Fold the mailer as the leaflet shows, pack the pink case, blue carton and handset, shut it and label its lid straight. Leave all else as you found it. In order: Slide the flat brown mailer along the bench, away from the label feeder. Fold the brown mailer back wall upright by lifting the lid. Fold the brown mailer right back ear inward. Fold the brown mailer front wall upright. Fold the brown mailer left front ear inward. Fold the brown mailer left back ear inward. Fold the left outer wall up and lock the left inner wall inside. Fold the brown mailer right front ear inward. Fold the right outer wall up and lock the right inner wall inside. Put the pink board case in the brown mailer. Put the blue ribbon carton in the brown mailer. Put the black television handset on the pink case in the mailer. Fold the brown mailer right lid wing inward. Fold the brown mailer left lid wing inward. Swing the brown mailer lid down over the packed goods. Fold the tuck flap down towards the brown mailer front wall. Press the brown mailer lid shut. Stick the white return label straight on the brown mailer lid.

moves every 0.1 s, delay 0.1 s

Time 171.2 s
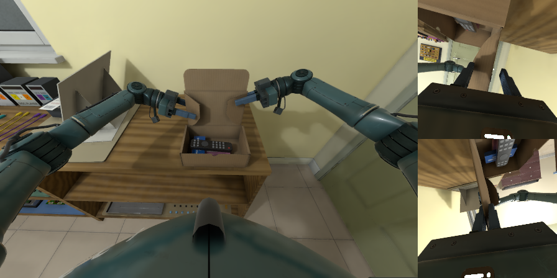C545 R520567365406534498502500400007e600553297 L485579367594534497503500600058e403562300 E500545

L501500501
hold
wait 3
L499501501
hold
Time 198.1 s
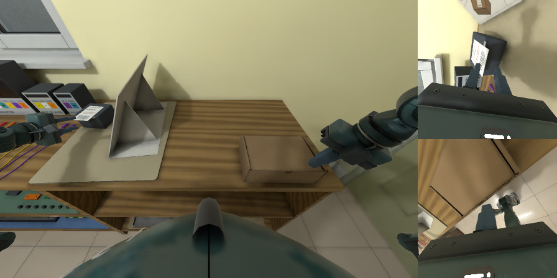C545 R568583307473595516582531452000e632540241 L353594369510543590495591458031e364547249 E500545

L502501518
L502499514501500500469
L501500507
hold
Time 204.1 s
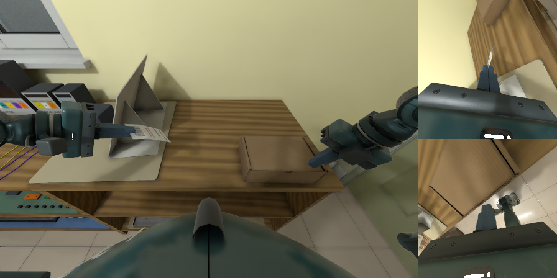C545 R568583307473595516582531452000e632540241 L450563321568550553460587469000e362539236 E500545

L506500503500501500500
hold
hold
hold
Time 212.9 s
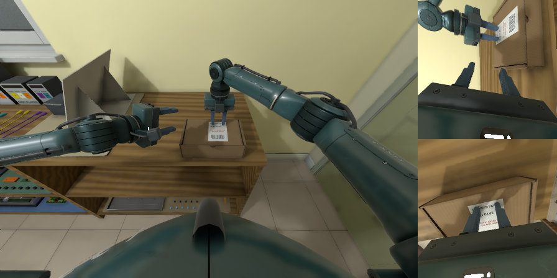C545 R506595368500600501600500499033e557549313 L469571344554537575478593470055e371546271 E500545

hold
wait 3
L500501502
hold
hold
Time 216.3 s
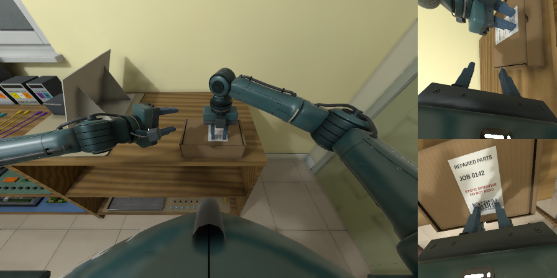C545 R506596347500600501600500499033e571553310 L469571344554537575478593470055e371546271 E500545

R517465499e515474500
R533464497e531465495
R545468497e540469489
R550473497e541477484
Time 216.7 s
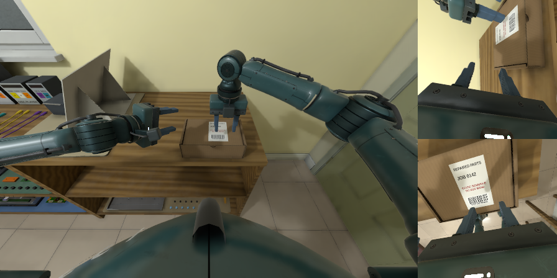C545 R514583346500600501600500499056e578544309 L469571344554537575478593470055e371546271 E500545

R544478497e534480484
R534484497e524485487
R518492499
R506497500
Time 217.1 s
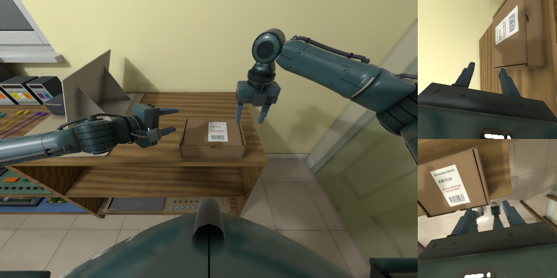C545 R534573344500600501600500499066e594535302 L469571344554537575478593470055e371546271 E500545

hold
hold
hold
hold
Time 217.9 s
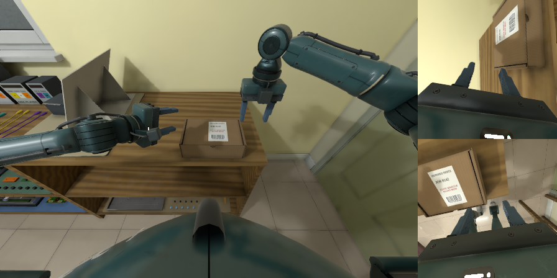C545 R534573344500600500600500499066e594535302 L469571344554537575478593470055e371546271 E500545

hold
hold
hold
hold
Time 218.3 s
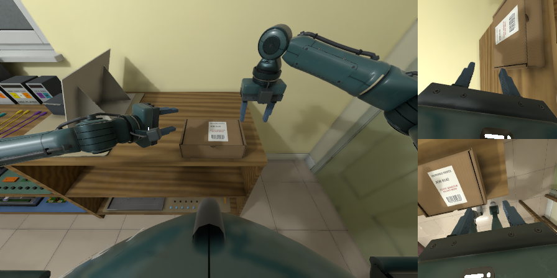C545 R534573344500600500600500499066e594535302 L469571344554537575478593470055e371546271 E500545

done
